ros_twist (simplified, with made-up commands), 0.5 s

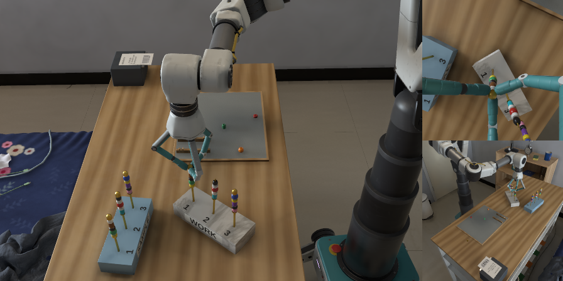R 558 57 933, 0 0 -100, -97 26 0, 8, tips 0 -10 167, 9 5 167, -9 6 167. Base. Camera 552 836 1729, -4 -75 -66, -100 9 -4

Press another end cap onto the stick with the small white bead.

twist: {linear: {x: -0.003, y: -0.002, z: -0.002}, angular: {x: 0.00, y: 0.00, z: 0.00}}
gripper: {position: 0.000}
thumb: {thumb_x: 0.000, thumb_y: 0.000, thumb_z: 0.000}
index: {index_x: 0.000, index_y: 0.000, index_z: 0.000}
middle: {middle_x: -0.001, middle_y: -0.002, middle_z: 0.002}
cmd_vel: {linear: {x: 0.000, y: 0.000}, angular: {z: 0.000}}
